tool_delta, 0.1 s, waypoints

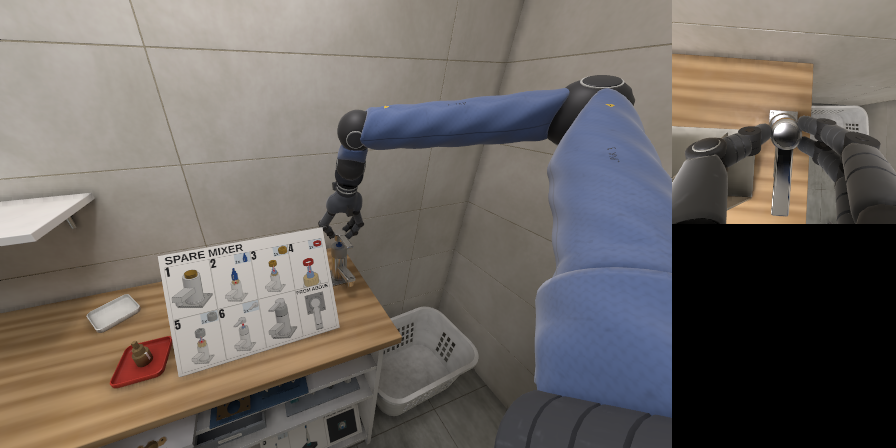R 11 417 706, -10 95 30, 94 0 33, 32, tips 0 -27 176, 15 27 177, -15 29 178. Base. Camera 615, 0 48 88, 100 0 0

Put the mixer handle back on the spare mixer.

R501499501501499497485t500521492i500485495m500481494 B500499500
